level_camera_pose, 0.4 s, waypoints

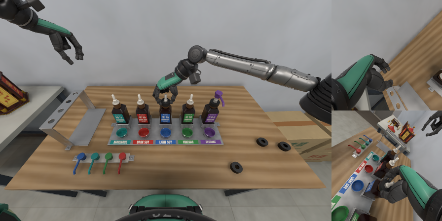R 1 337 366, 0 100 0, -100 0 5, 32, tips 15 24 124, 24 71 125, 6 73 125, -10 40 59, -21 40 54. L -366 185 454, 0 100 0, -21 0 -98, 28, tips 15 -25 125, 23 -69 126, 6 -68 125, -10 -40 66, -22 -39 60. Base. Head 0 41. Camera 517, 0 74 68, 100 0 0
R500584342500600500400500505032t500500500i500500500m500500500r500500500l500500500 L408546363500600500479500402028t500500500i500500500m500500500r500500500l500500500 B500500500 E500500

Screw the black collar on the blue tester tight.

R500584341500600500430500571018t504536486i498480494m500480493r500501498l500501498 L408546364500600500479500402028r500500499
